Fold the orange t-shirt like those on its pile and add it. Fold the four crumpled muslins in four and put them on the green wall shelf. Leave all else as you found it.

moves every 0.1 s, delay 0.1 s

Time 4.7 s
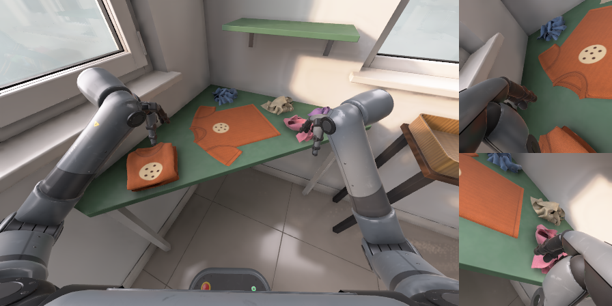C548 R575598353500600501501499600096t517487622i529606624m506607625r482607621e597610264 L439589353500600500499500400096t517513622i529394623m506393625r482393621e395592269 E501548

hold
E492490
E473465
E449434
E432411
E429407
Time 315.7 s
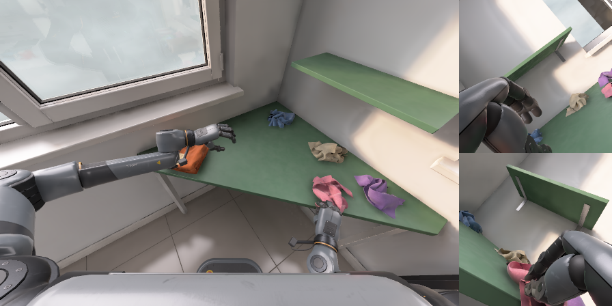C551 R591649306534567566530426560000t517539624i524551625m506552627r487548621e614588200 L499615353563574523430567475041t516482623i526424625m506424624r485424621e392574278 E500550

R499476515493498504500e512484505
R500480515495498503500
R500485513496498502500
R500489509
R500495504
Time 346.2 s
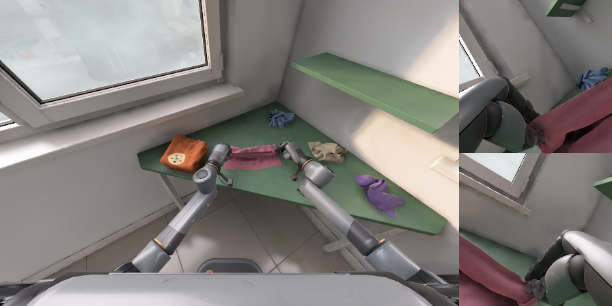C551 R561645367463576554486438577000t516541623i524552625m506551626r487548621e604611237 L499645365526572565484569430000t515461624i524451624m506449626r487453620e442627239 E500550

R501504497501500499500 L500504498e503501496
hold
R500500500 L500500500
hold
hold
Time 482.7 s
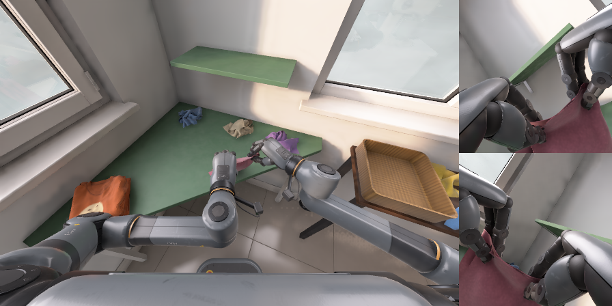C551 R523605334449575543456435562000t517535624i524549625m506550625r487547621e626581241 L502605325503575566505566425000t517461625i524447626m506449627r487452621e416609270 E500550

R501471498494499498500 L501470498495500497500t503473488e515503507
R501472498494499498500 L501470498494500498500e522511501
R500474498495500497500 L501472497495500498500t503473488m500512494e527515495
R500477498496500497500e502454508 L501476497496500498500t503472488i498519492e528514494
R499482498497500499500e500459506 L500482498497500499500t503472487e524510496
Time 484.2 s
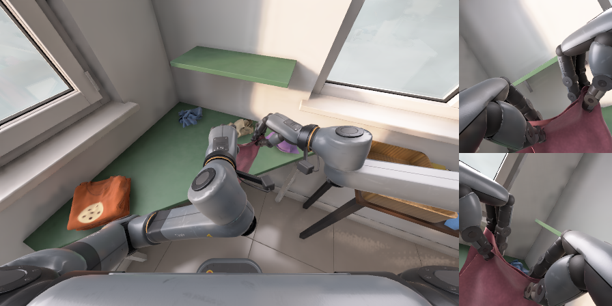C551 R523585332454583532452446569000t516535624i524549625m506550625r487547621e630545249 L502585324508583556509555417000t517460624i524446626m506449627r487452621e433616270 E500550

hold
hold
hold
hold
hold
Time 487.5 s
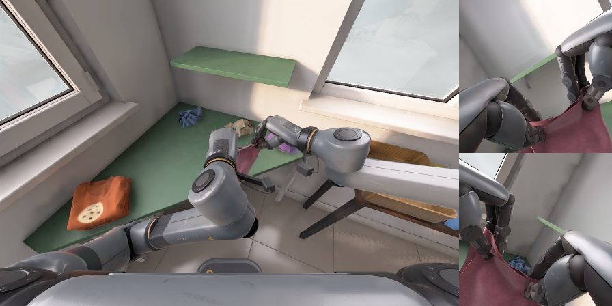C551 R524588331456585529451450571000t516535624i524549625m506550625r487547621e629541250 L503588322510585552510551414000t517460624i524446626m506449627r487452621e436621262 E500550

R501521499497500499500 L500522499497500499500e496507477
R500522501498500499500 L500523502
R498519504 L499519504499500499500
R497512508499500500500 L496512508
R495505513 L494505513
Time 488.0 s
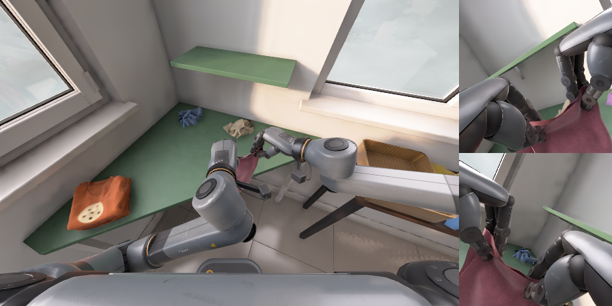C551 R524599331457586526450453573000t516535624i524549625m506550625r487547621e629548254 L503599322511587549511547413000t517460624i524446626m506449627r487452621e433623254 E500550

R493502519 L493502519
R491502523 L491501524
R491502524 L491502524
R491502522 L491503522
R492505519 L492505520
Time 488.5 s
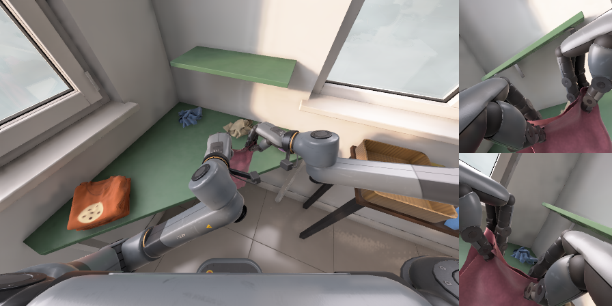C551 R519600342457586525450454573000t516535624i524549625m506550625r487547621e626553265 L499600333511587548511547413000t517460624i524446626m506449627r487452621e430621256 E500550

R493509518 L493508518e492497504
R494512518 L493511517e491497502
R494513517 L493514517e492497499
R494514516 L494515516
R494514515 L494514515
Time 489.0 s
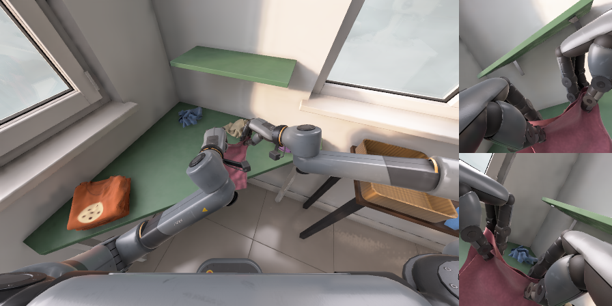C551 R515606352457586526450453573000t516535624i524549625m506550625r487547621e621560274 L495606343511587548511547413000t517460624i524446626m506449627r487452621e426620256 E500550

R495514514 L494515514
R495515513 L494516514
R495516513 L495517514
R495517513 L495517513
R495517513 L495517512
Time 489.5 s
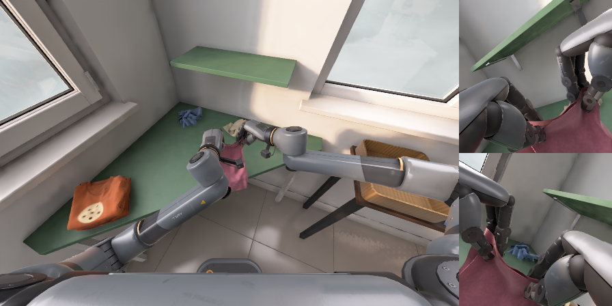C551 R513614360457586525450454573000t516535624i524549625m506550625r487547621e616568279 L492615351511587549511548413000t517460624i524446626m506449627r487452621e424620255 E500550

R494516513 L495516513
R495516513 L494516513
R495517514 L494516513e496497503
R495516514 L495517513
R495516514 L495517514500500500500
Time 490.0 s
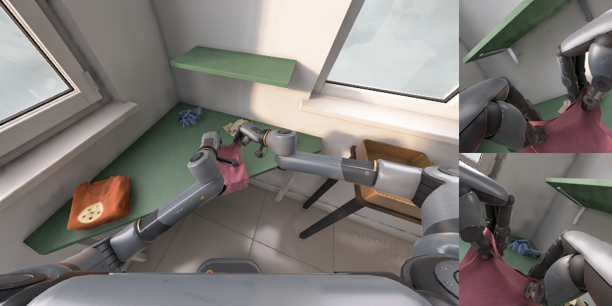C551 R510624367457586525450454573000t516535624i524549625m506550625r487547621e610576283 L489624358511587549511548413000t517460624i524446626m506449627r487452621e422619256 E500550

R495516513 L495516513
R495516513 L495515513
R496514512 L496514512
R496513510 L496512510
R497510507 L497509508
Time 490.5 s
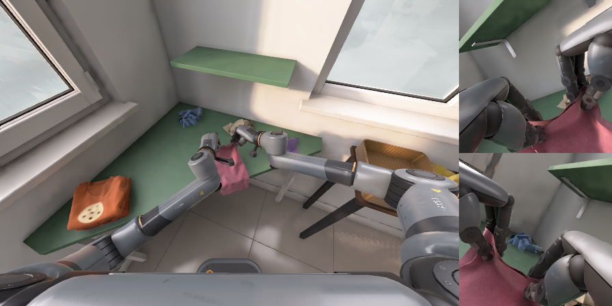C551 R507632374457586525450454573000t516535624i524549625m506550625r487547621e604583286 L486632365511587548511547413000t517460624i524446626m506449627r487452621e422619257 E500550

R498506505 L498507505
R499502503 L499503502
hold
hold
hold
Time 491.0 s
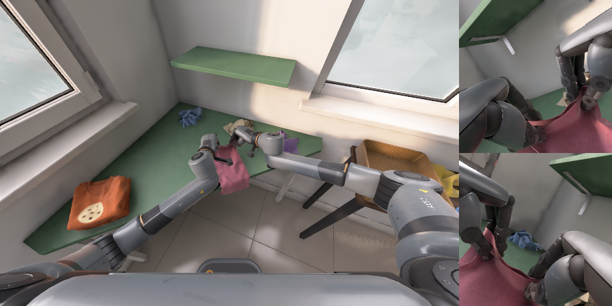C551 R506634376457586526450454573000t516535624i524549625m506550625r487547621e602585287 L485635367511587549511548413000t517460624i524446626m506449627r487452621e422619257 E500550

L500500500
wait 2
R500500500
hold
R500500501 L500500501
R499500503 L499500503
R498500505 L498500505
R497500507 L497500507
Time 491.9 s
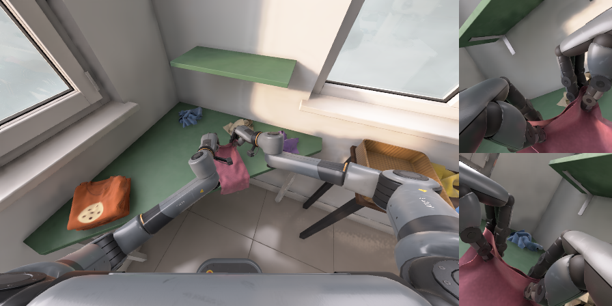C551 R506634377457586526451453573000t516535624i524549625m506550625r487547621e601585287 L485635368511587549511548413000t517460624i524446626m506449627r487452621e422618258 E500550

R496500509 L497500510
R495500511500500499500 L496499512
R496500512 L495499512500500501500e498495510
R496500511 L495500511
R497500508 L497500509
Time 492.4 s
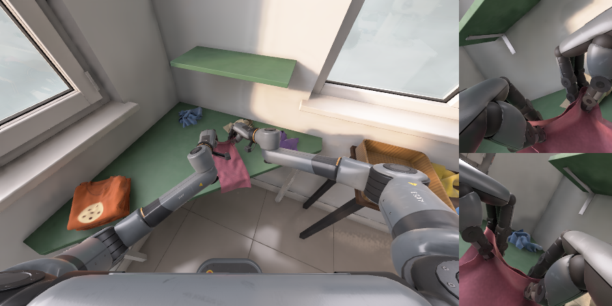C551 R503634383457587525450454573000t516535624i524549625m506550625r487547621e597583291 L483635374510587548511547413000t517460624i524446626m506449627r487452621e422617262 E500550

R498500506 L498499507
L499500504
R499500501
hold
hold
hold
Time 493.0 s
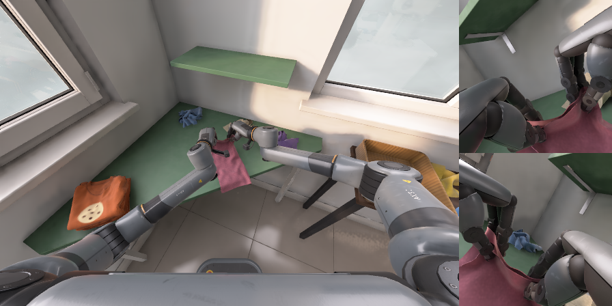C551 R503634385457587526450454573000t516535624i524549625m506550625r487547621e595583293 L482635376510587549511548413000t517460624i524446626m506449627r487452621e423616263 E500550

hold
R500499503 L499499503
R500499506 L499499505500501500500
L500498503501501499500
R501500499 L501498498
R503498492501500500500 L503497492501500500500
R506497486 L505496486
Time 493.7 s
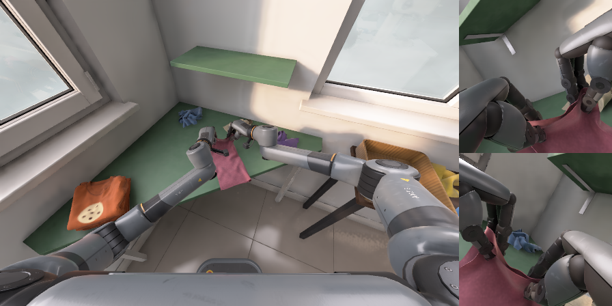C551 R503634385457587526450454573000t516535624i524549625m506550625r487547621e596583292 L482634376511586549510548413000t517460624i524446626m506449627r487452621e423616263 E500550

R507496481501500501500 L507497481501500501500
R508495478502500501500 L508497478
R508496477502500501500 L508497477502500501500e498504488
R508497477502500501500 L509498477502500501500
R508498479502500501500 L508500479502500501500
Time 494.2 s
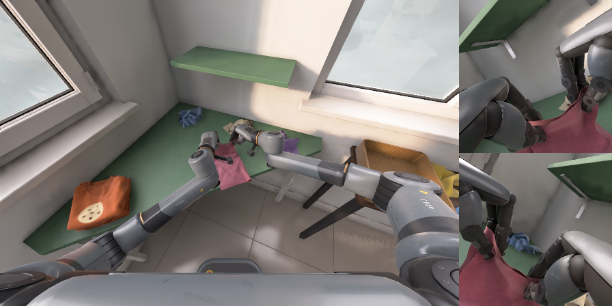C551 R507632375456585529451451572000t516535624i524549625m506550625r487547621e605587283 L486632366510585552510551414000t517460624i524446626m506449627r487452621e422619256 E500550

R508499480502499501500 L508499481502500501500
R507501481503499501500 L507502481503500501500
R506504482503500502500 L507504481504500501500
R506506482504500502500 L507506482504500502500
R506507483505500502500 L507507482504500502500
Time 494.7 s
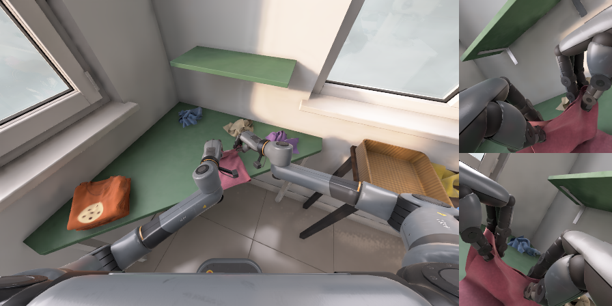C551 R511633365454583533452446569000t516535624i524549625m506550625r487547621e609594270 L490633355508582556508556417000t517460624i524446626m506449627r487452621e423621249 E500550

R506508483505500502500 L506509483505500502500e498501489
R506508483505500503500 L506510483505500502500e497500490
R506509484506500503500 L506510484505500502500
R506510485506500502500 L506511484505500502500
R506511486506500502500 L506512485506500502500
